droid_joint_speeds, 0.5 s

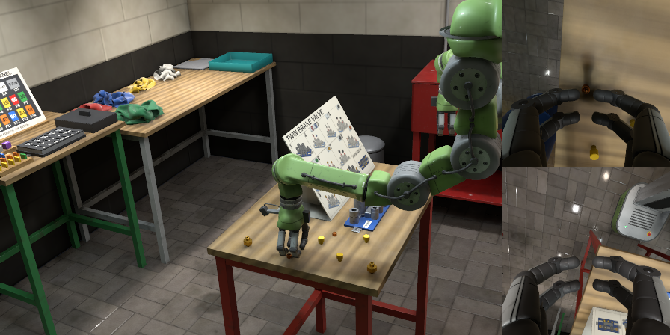R joints 58 -34 78 68 122 146 -43, 266 -491 127, 0 0 -100, -29 96 0, 16, tips 19 -16 131, 18 16 131, -18 16 131, -18 -17 131. L joints 6 -8 50 56 139 121 -129, 504 241 22, 0 0 -100, 14 -99 0, 17, tips 19 16 131, 18 -16 130, -18 -16 131, -18 16 130. Torso joints 808. Base. Camera -116 1402 882, 49 -77 -41, -86 -50 -9

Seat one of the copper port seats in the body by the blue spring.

[0.00, 0.00, 0.00, 0.00, 0.00, 0.00, 0.00, 0.87, 0.000, 0.000, 0.000, 0.000, 0.000, 0.000, 0.000, 0.000, 0.000, 0.000, 0.000, 0.000, 0.01, 0.03, -0.09, -0.02, 0.06, -0.11, 0.07, 0.97, 0.000, -0.012, 0.000, 0.000, 0.011, -0.001, 0.000, 0.017, -0.001, 0.000, -0.017, -0.001, 0.000, 0.000, 0.000, 0.000]
